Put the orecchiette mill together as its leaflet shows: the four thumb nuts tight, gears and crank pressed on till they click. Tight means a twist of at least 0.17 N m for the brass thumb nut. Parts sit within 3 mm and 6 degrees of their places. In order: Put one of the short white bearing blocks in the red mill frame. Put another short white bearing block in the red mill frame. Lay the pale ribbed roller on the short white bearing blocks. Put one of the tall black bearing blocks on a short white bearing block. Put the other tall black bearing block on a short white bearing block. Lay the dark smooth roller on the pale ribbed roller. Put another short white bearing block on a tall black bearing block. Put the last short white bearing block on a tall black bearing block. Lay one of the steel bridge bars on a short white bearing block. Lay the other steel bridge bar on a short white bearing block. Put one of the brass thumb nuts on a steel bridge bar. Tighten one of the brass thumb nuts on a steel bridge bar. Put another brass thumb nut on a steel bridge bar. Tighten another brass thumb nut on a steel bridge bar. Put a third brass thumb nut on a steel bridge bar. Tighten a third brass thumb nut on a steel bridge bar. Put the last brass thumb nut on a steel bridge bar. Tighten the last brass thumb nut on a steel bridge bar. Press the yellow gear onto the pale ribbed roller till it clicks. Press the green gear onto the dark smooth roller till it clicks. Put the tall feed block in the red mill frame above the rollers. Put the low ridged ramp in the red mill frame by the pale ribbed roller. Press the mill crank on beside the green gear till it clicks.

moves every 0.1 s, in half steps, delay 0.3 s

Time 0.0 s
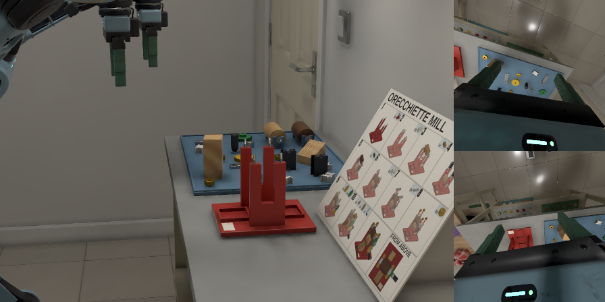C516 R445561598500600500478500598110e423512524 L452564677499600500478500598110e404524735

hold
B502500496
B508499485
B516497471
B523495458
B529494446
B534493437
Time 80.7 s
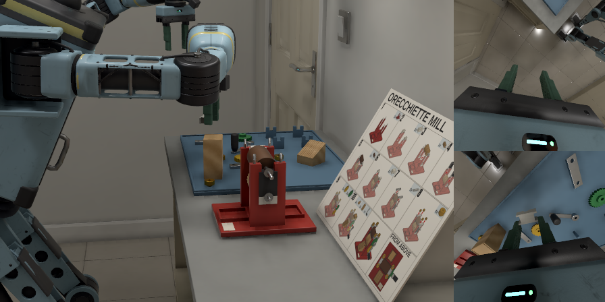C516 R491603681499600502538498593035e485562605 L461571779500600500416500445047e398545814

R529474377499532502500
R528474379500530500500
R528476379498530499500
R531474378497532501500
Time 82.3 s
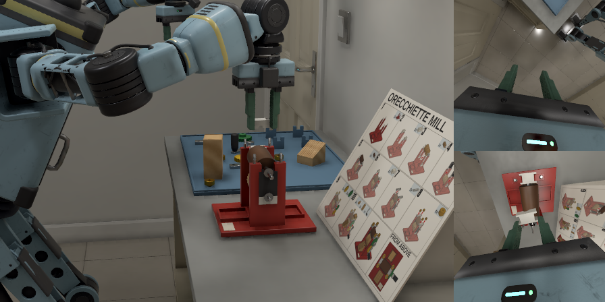C516 R518580575500600501597500522035e454552543 L461571779500600500416500445047e398545814

R501532498
R499516502
hold
hold
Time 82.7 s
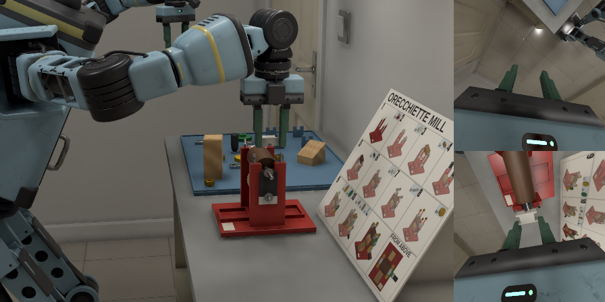C516 R521587564500600500599500514035e451554541 L461571779500600500416500445047e398545814

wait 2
R499516502502502501500
R498530504503502499500
R498532504503500499500
R499526502503500499500
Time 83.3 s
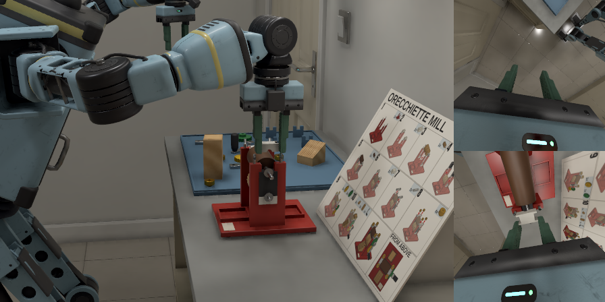C516 R521589565500600500599500514035e451555540 L461571779500600500416500445047e398545814

R501524503
R499522502
R500520500
R501516498500500500512
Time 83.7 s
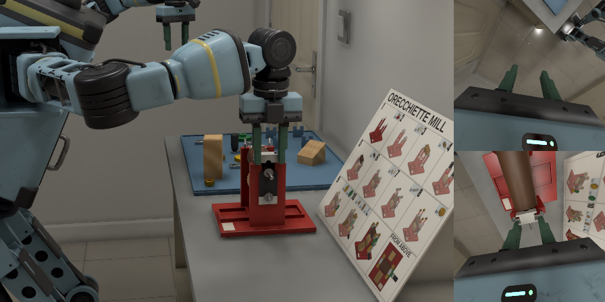C516 R520595565500600502599500513035e449557539 L461571779500600500416500445047e398545814

hold
hold
R500500500
hold
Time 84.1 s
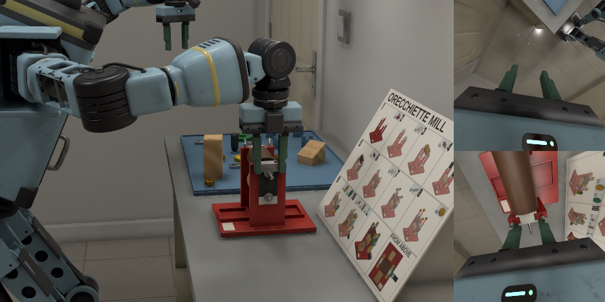C516 R520599565500600502599500513046e449559539 L461571779500600500416500445047e398545814

hold
R500478500
R500454500
R500426500e510470507
R501412509500500500540
R496424549
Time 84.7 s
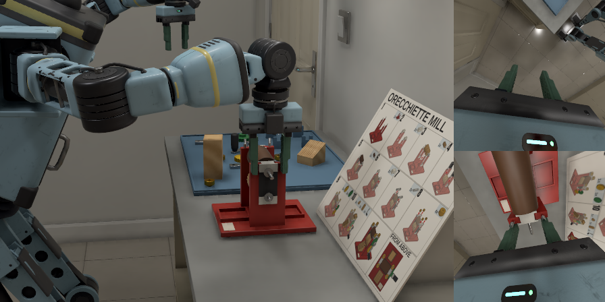C516 R520598565500600502599500513047e449558539 L461571779500600500416500445047e398545814

R493450591
R491482616
R492502625e536484533
R490512629e538480538
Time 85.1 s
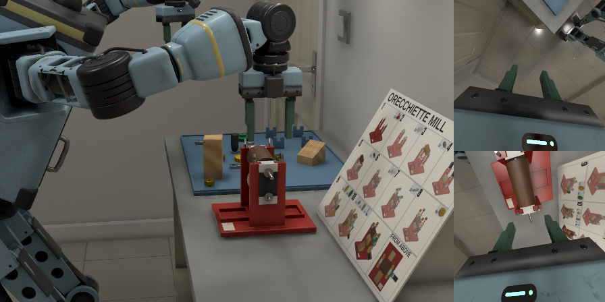C516 R520581569501600502599499513068e452552542 L461571779500600500416500445047e399545814

R490512629500500500500e545486548
R490514629
R490512629500500500500
R490512629
